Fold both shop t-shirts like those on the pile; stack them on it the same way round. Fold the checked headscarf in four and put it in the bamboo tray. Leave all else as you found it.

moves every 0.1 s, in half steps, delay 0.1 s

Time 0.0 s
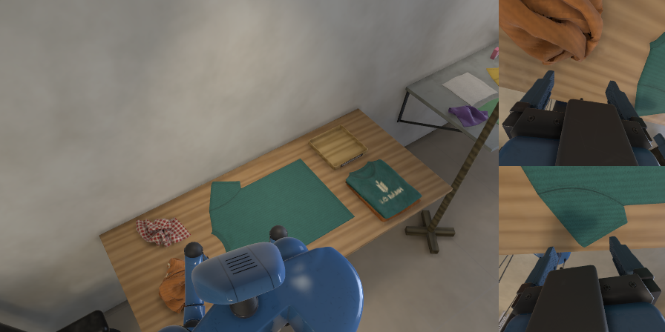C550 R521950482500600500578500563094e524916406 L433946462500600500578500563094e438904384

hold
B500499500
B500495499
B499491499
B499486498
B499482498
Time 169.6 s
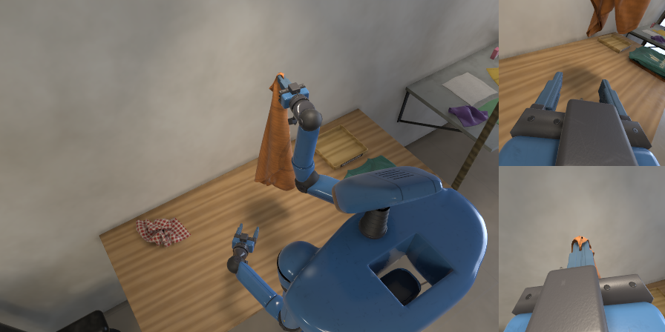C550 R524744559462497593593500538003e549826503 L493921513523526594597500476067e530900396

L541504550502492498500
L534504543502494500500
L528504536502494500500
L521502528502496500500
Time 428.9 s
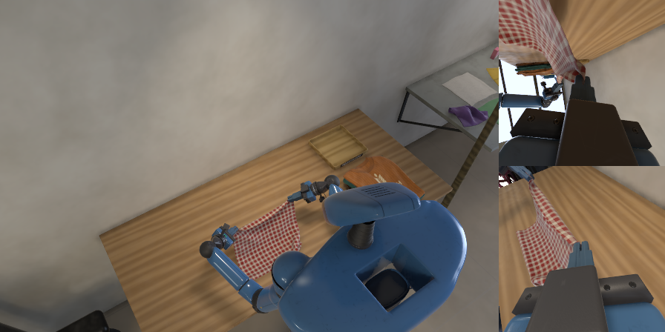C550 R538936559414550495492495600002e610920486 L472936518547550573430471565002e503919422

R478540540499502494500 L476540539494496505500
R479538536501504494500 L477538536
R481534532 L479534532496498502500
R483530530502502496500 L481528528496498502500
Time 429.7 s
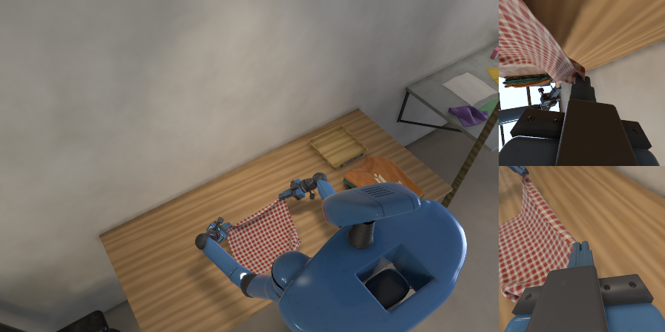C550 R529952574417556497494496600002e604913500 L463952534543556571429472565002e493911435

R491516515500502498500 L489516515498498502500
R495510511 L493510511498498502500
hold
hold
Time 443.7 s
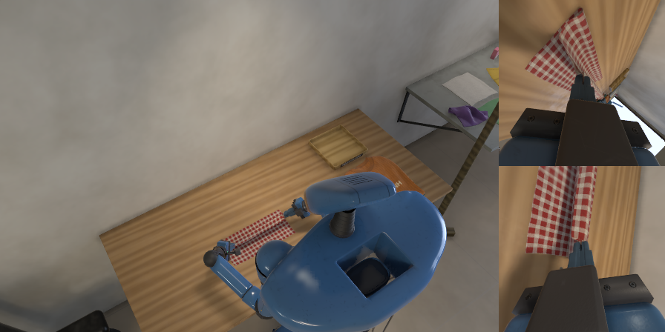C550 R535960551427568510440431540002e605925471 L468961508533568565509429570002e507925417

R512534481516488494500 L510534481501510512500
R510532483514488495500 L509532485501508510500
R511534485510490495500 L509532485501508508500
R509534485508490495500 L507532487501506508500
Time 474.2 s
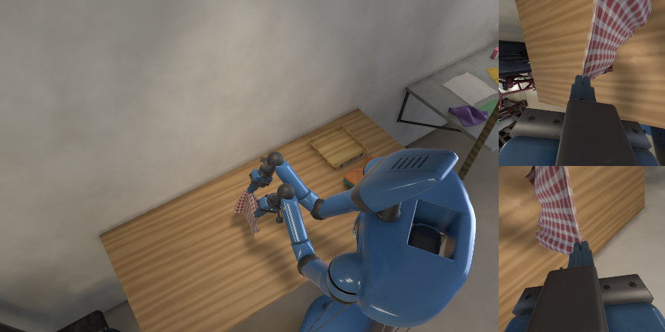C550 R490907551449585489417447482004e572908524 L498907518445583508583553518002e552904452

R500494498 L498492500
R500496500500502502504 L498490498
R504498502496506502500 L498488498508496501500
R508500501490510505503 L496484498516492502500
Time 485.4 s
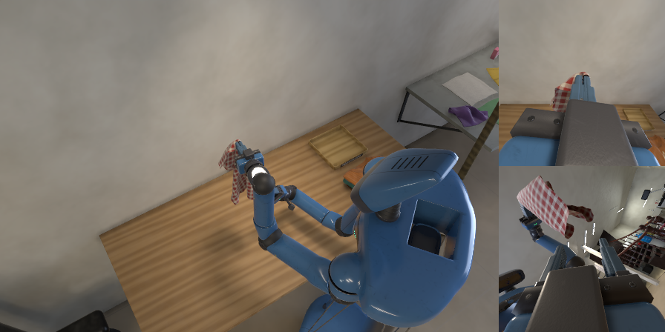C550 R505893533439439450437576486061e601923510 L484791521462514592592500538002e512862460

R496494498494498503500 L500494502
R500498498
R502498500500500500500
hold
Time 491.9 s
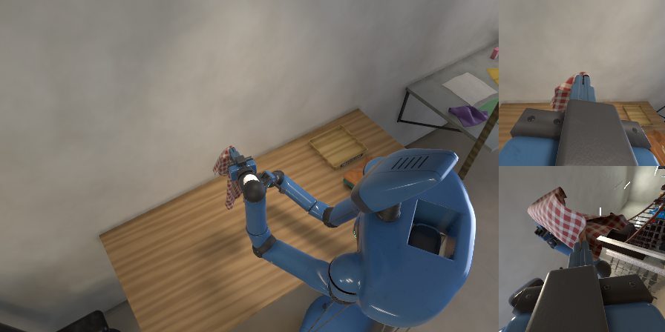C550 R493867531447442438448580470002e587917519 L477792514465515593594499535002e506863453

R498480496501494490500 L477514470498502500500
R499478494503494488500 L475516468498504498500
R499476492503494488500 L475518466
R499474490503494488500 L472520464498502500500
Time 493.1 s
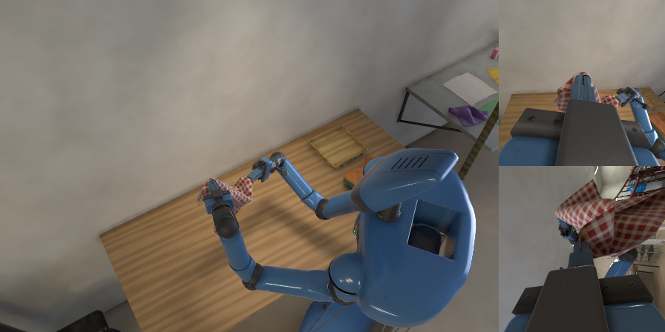C550 R491847524444465425481594471002e578911526 L458809487472520594596500528002e495873426

R489436469515496489500 L459546434494512499500
R484430463517496490500 L459552430494512499523
R482428460519496492500 L463556429492512497500
R484430459519496492500 L472560434492512497534
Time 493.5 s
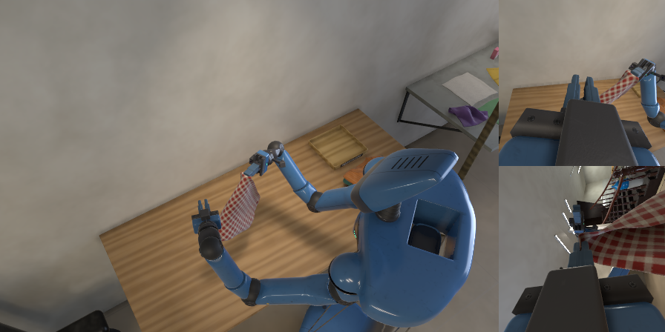C550 R488833517445480419490598482002e568903531 L449820473481525595598500520019e493877413

R486442463517496490500 L487562445492512499500
R487454469515496491500 L502562458492512499508
R490464475511498493500 L515564468494508501500
R492472479508498495500 L522566474496506500503
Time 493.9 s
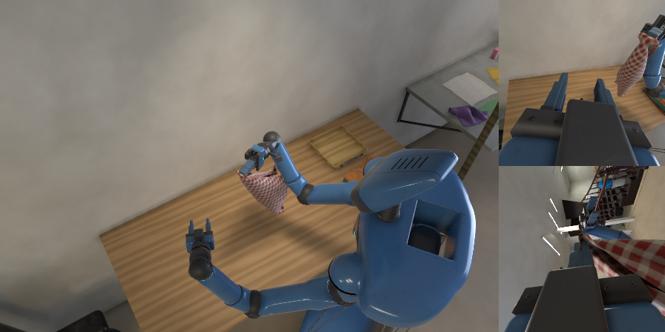C550 R485820509446495416498600495002e555889534 L447836460490531595599500511049e496885402

R494476480506498497500 L524568476496506498500
R494478478506498497500 L524566474494504499503
R494480480506498497500 L524566474494504501500
R494480480506500497500 L524566476496504500503
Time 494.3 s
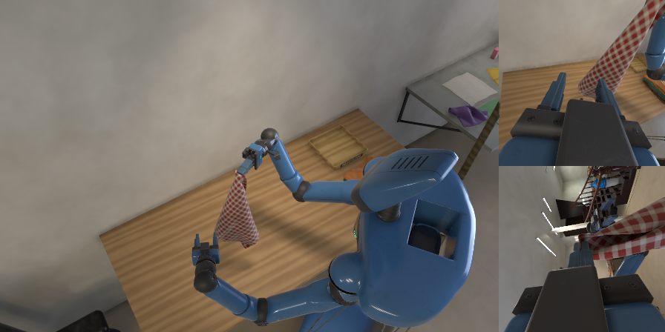C550 R483816505448499415500600499002e551885534 L452849456493534594600500508055e502892399

R494482482506500497500 L522564476496504500500
R495486486506498495500 L524562478496506500500
R495488488506498495500 L524560480496506498500
R497488488 L522560482496504498505
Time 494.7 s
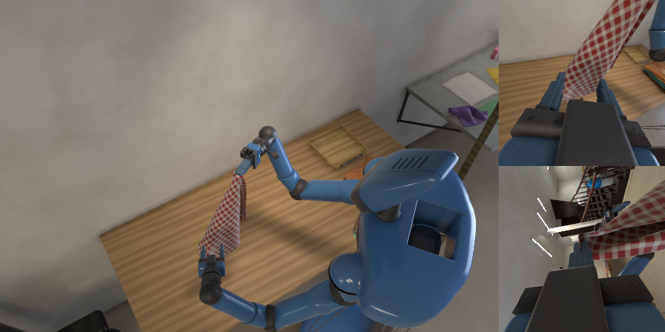C550 R482813501448504414502600504002e547880533 L457863450496536593600500504058e511901397

R497490488504498498500 L522556482
R497490490506498497500 L522554482498504500500
R497492492 L521550484496504500500
R499494494504500498500 L521548486496502500503
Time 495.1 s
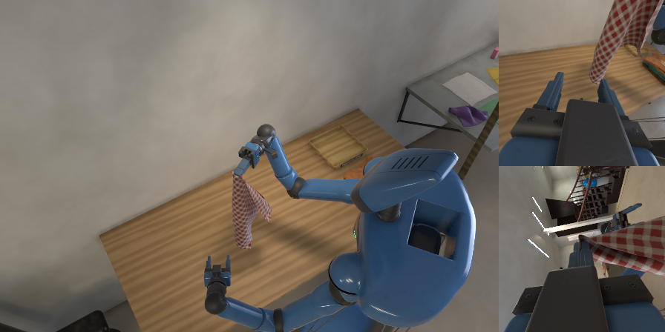C550 R481811499450508414504600507002e544876532 L462876446498538592600500502063e519908395

R500496496 L521544488498502500500
R500496496504500498500 L519542488498504500500
R500496496 L517540488
R500498496502498500500 L517538488498502498503
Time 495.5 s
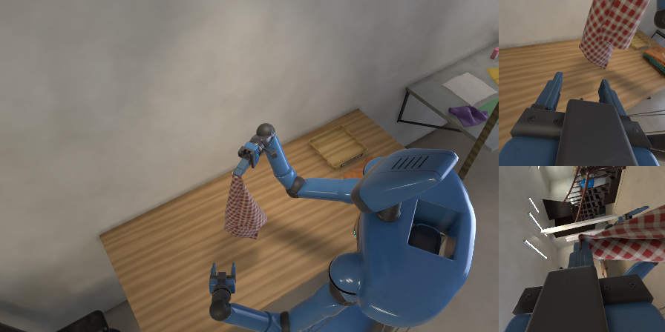C550 R481810498450511414506599509002e543874532 L466886444500540592600501500066e526913394

R500498496502498498500 L517534490498502498500
R500498496504500498500 L515532492498502500500
L517534492498502500500
R502498500502500500500 L515530492498502500500
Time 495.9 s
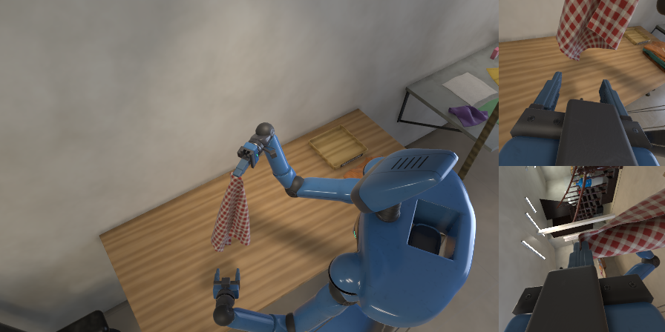C550 R480810497451513414507599511002e542873531 L469894442501541591600500498069e532916394

R502498500 L510518495
hold
hold
hold
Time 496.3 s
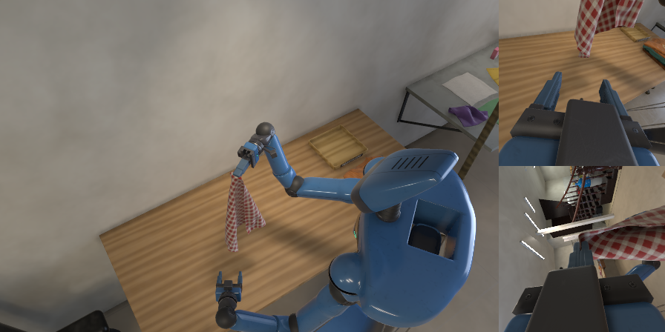C550 R480809497451514414507599512002e542873531 L471897441502542591600500498069e536918394

R500500500
B500503492
B501508480
B502513466
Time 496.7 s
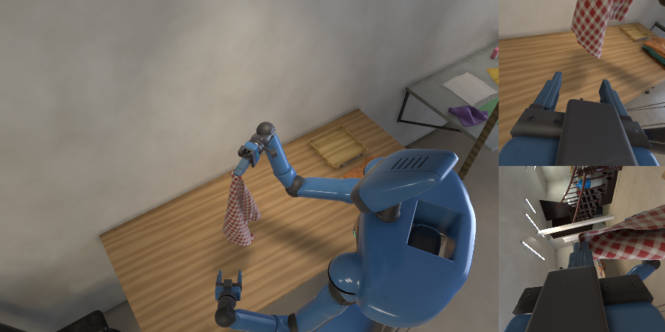C550 R481809499449513415507599512002e543873532 L471897443504542591600500496069e535918394

B502517455
B503521445
B504524437
B504526430
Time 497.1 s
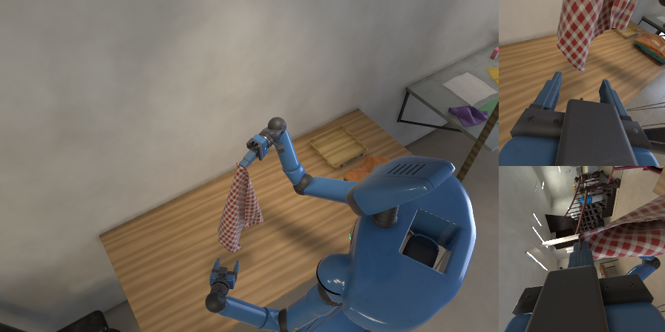C550 R487809510437514423508599511002e552873534 L468897457517542589598500481069e526918399

B504527427
B505527427
B505526429
B504524433
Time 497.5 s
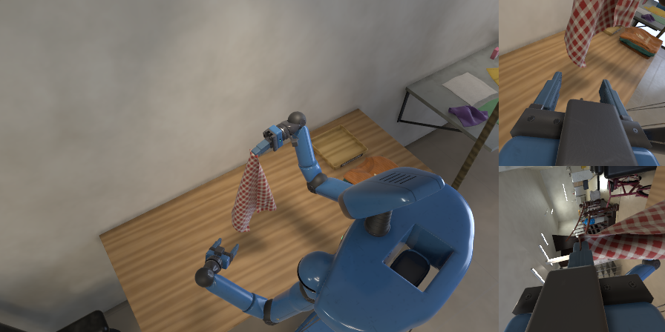C550 R499809527422514439511599508002e567873535 L469897478536542583592500460069e512917409

B503522440
B503519449
B502515460
B501510472
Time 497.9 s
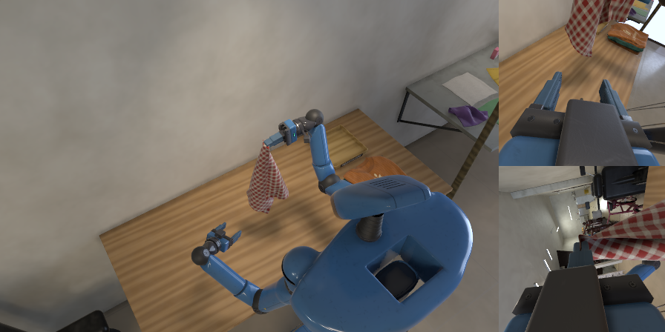C550 R510809537412514454512599506002e580873534 L472897495550542576583500445069e503917420

B500505486
hold
hold
hold
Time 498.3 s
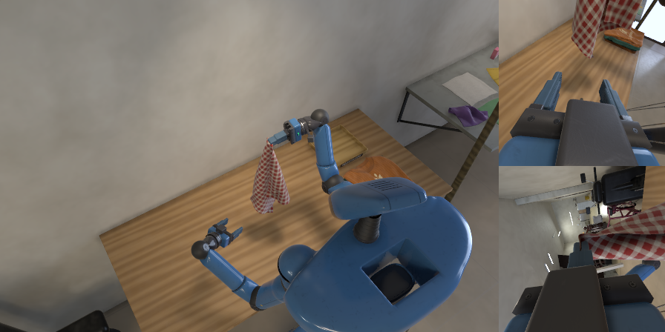C550 R513809539411514457512599506002e584873533 L474897499553542574581500442069e500917423

hold
hold
hold
hold
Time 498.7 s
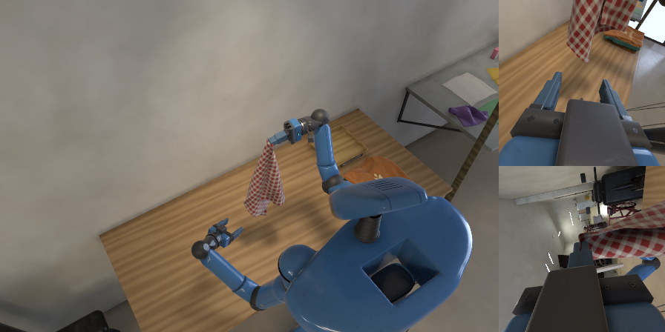C550 R513809539411514457512599506002e584873533 L474897498553542574581500442069e501918423

hold
hold
hold
hold
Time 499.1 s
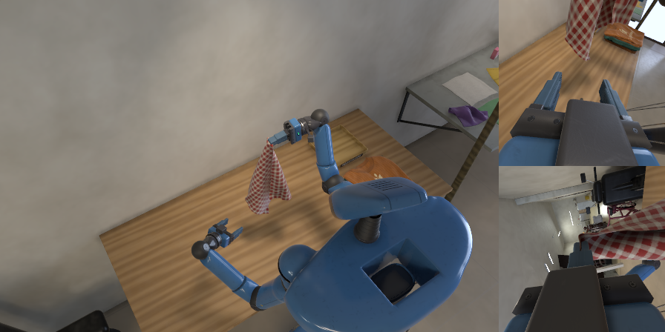C550 R513809539411514457512599506002e584873533 L474897498553542574581500442069e501918423

hold
hold
hold
hold
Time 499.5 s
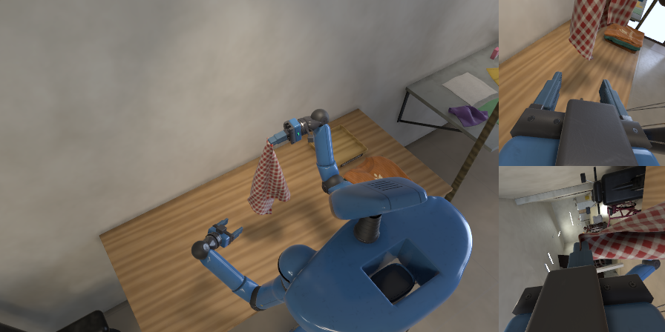C550 R513809539411514457512599506002e584873533 L474897498553542574581500442069e501918423

hold
hold
hold
hold
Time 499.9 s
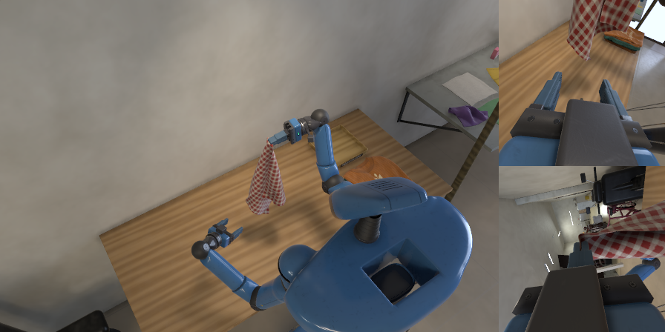C550 R513809539411514457512599506002e584873533 L474897498553542574581500442069e501918423

hold
hold
hold
hold
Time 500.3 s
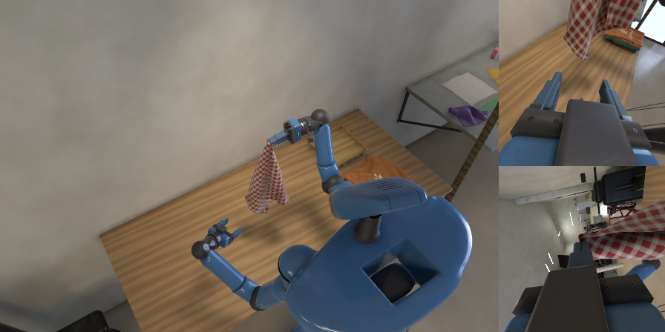C550 R513809539411514457512599506002e584873533 L474897498553542574581500442069e501918423

hold
hold
hold
hold
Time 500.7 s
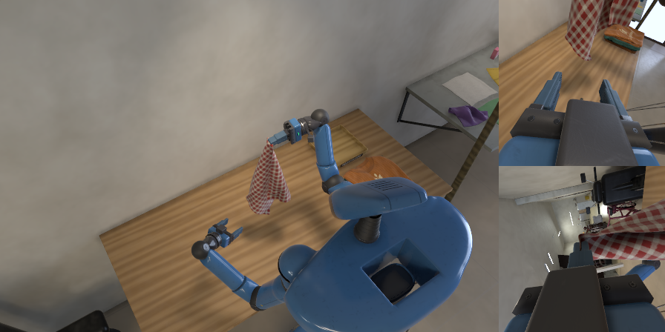C550 R513809539411514457512599506002e584873533 L474897498553542574581500442069e501918423

hold
hold
hold
hold
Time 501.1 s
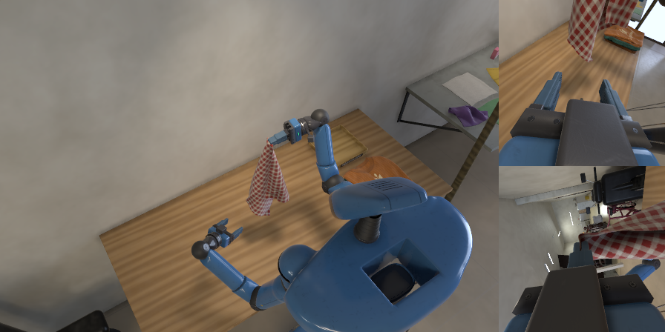C550 R513809539411514457512599506002e584873533 L474897498553542574581500442069e501918423

hold
hold
hold
hold
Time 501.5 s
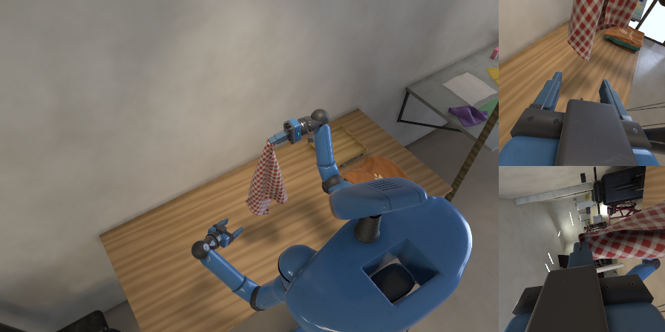C550 R513809539411514457512599506002e584873533 L474897498553542574581500442069e501918423

hold
hold
hold
hold
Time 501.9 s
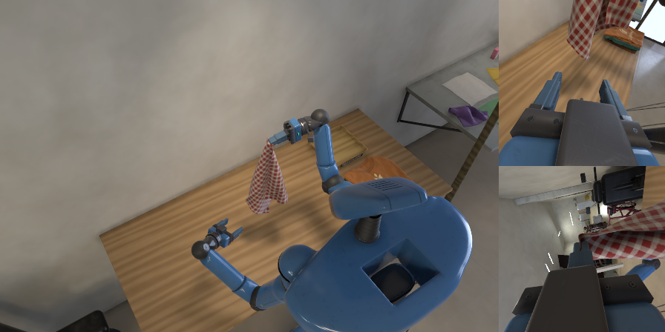C550 R513809539411514457512599506002e584873533 L474897498553542574581500442069e501918423

hold
hold
hold
hold
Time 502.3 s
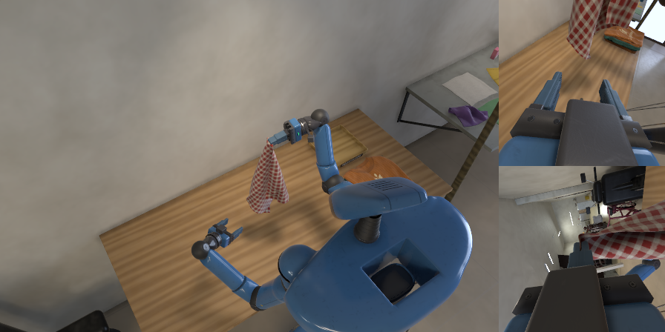C550 R513809539411514457512599506002e584873533 L474897498553542574581500442069e501918423

hold
hold
hold
hold
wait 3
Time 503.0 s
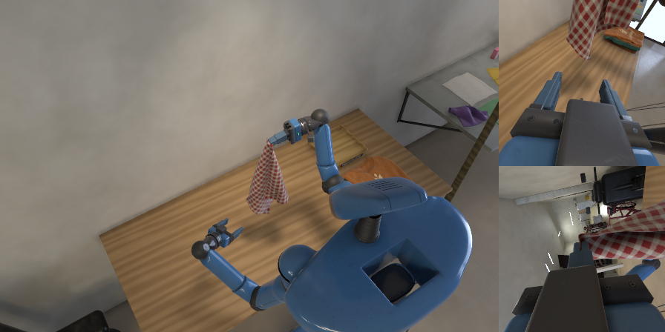C550 R513809539411514457512599506002e584873533 L474897498553542574581500442069e501918423

R500498500 L504500502500500496500
R500496500 L506498503499498490500
R502494500 L506498503501498488500
R502494498 L509498505501498488500
